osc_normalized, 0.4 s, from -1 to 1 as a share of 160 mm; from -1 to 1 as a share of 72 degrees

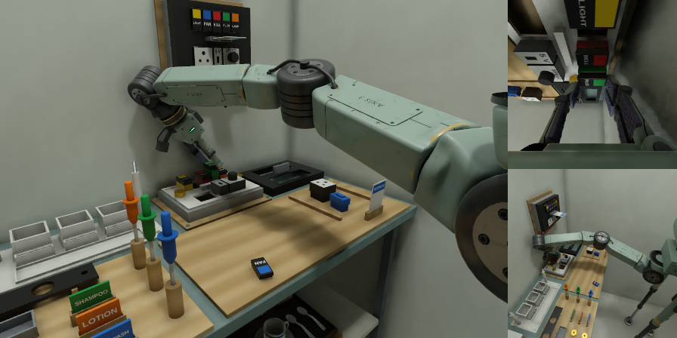R 906 1 101, 7 -60 -80, 99 12 0, 44. Base. Camera 174 327 343, 80 -50 -32, -54 -84 -1

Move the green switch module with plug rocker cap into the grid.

[-0.001, 0.002, -0.043, 0.000, 0.000, 0.000, 0.43, 0.000, 0.000, 0.000]
